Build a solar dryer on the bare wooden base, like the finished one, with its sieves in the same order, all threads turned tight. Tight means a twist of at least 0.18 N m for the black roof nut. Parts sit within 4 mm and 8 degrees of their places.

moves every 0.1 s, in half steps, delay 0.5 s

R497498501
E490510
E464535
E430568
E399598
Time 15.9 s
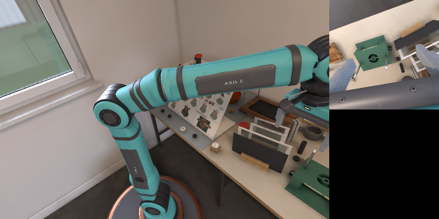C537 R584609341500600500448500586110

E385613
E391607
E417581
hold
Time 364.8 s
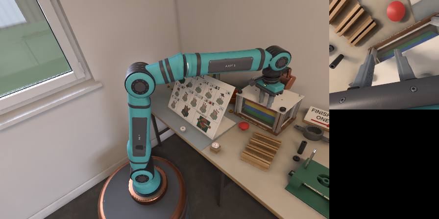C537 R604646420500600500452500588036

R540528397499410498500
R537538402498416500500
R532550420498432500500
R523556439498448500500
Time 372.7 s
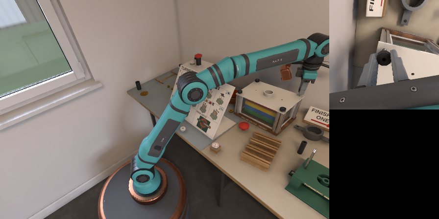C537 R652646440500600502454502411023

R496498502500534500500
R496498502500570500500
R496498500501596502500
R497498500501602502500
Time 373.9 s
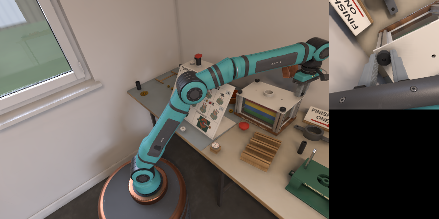C537 R652649440500600502403501476023

R497496501499364497500
R497496500499372499500
R496496500499410498500
R498498501500462500484
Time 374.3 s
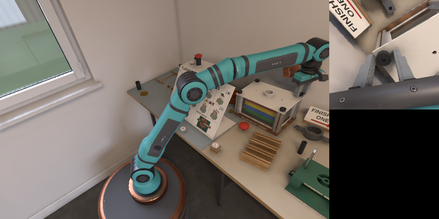C537 R652649440500600502412501453034

R498498500500534500500
R498496500500590502500
R498496500500626502500
R498496501501636502500
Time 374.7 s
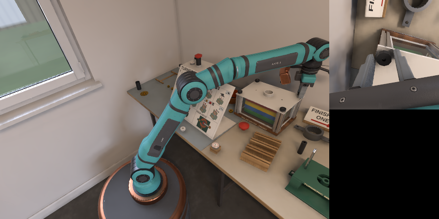C537 R652649440500600502473502404034

R497496499499638503500
R497496500500630503500
R496496500499590502500
R496496499500538500510
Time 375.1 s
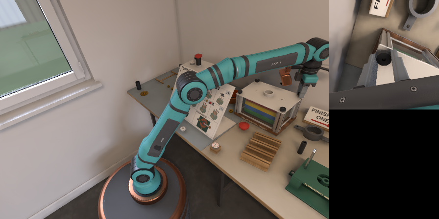C537 R652649440500600502454502411025

R496496499500466500509
R496496499500410498500
R498498502498374498500
R497498501499364497500
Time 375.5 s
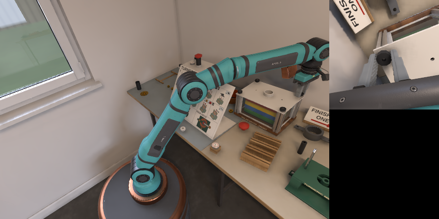C537 R652649440500600502404501473025

R497496501499364497500
R497496500499370499500
R497496502499410498500
R496496501500462500484
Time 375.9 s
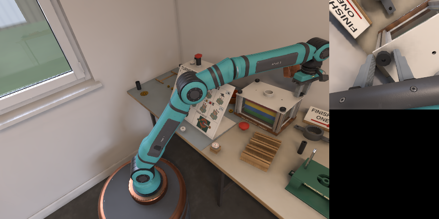C537 R652649440500600502412501453034

R498498500500534500500
R498496500500590502500
R498496500500626502500
R498496501501636502500
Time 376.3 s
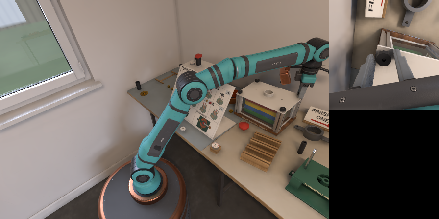C537 R652649440500600502474502404034

R497496499499638503500
R497496500500630503500
R496496500499590502500
R496496499500538500510
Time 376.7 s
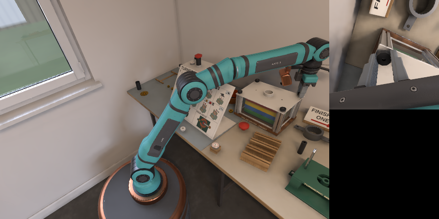C537 R652649440500600502454502411023

R496496499500466500500
R496496499500410498500
R498498502498374498500
R497498501499364497500
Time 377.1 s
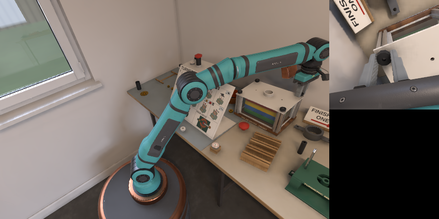C537 R652649440500600502404501473023

R497498501499364497500
R497496500499370499500
R497496499499410498500
R496496501500462500485
